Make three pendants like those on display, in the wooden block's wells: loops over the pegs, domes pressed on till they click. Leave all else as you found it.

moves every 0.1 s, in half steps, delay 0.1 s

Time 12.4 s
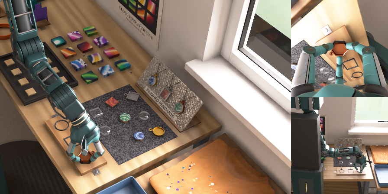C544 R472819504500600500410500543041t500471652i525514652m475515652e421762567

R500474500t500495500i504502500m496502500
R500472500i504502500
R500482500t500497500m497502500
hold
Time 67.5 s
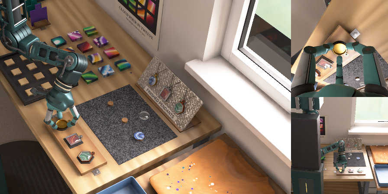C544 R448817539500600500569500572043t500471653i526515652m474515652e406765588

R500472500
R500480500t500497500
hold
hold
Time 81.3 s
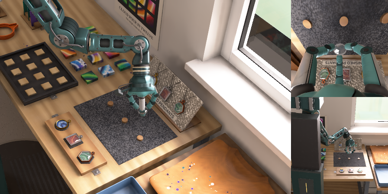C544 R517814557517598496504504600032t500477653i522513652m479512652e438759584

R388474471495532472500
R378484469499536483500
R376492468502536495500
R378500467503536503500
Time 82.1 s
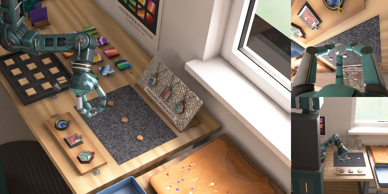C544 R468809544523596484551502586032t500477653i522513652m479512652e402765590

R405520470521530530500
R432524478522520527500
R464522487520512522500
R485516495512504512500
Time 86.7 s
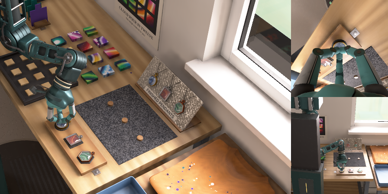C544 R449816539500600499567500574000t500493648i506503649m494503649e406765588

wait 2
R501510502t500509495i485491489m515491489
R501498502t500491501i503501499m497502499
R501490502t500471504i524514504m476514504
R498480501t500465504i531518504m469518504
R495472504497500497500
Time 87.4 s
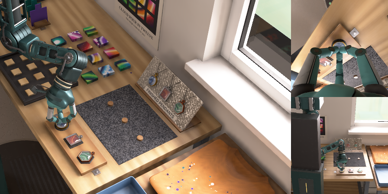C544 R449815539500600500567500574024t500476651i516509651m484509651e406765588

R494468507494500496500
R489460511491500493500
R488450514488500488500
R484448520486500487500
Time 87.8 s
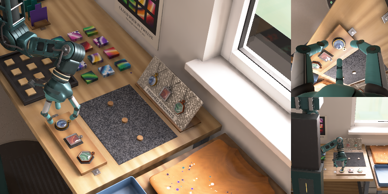C544 R448809541503600496567501574068t500457653i536521653m463521653e403765590

R483450520483500485500
R482456519484500487500
R485466517486500488500
R490478513490500491500
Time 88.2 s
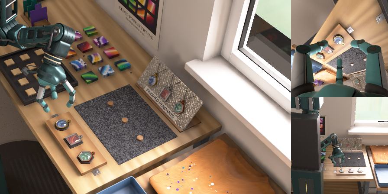C544 R444797545514598483568503574069t500457653i537521653m463521653e391763595

R494488507492500492500
R497496503
hold
hold
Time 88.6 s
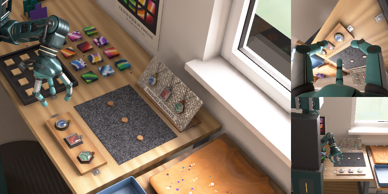C544 R443795546518596479568503573069t500457653i537521653m463521653e388762596

R500500500
hold
hold
hold
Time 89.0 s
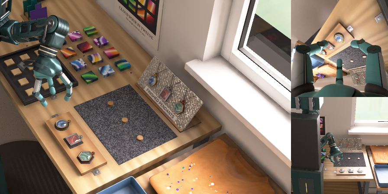C544 R443795546518596479568503574069t500457653i537521653m463521653e388762596

hold
hold
hold
hold
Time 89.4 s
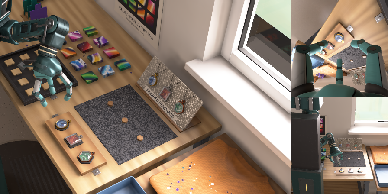C544 R443795546518596479568503573069t500457653i537521653m463521653e388762596

done
